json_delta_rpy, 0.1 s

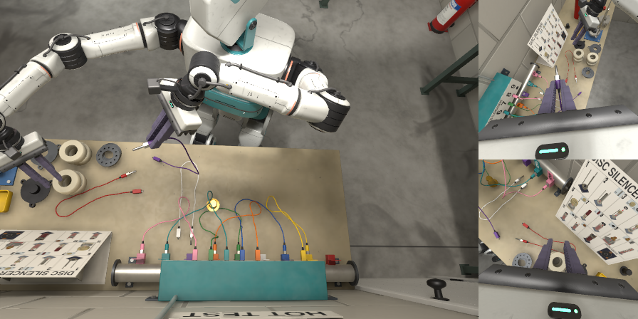R 615 -424 262, 26 34 -90, 80 -59 1, 30. L 451 -100 500, 43 -40 -81, -69 -73 0, 13. Base. Camera 672 141 1214, -33 -2 -94, -32 94 9

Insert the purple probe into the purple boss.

{"left": {"position": {"x": -7.4, "y": 18.9, "z": 3.0}, "rotation": {"roll": 0.0, "pitch": 0.2, "yaw": 2.0}, "grip": 0.07}}
